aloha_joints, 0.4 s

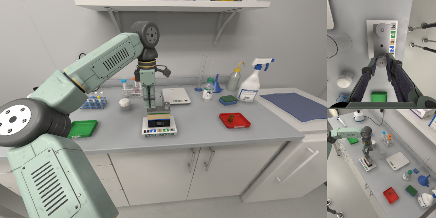R joints -31 112 65 91 65 113 38, 668 -152 149, 0 0 -100, -95 30 0, 24. Torso joints 573. Base. Camera 237 -34 420, 76 -32 -57, -39 -92 0
[-0.547, 1.962, 1.136, 1.582, 1.141, 1.965, 0.665, 0.20, 0.573, 0.000, 0.000, 0.000]

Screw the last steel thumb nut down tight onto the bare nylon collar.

[-0.544, 1.955, 1.132, 1.582, 1.145, 1.969, 1.537, 0.15, 0.573, 0.000, 0.000, 0.000]
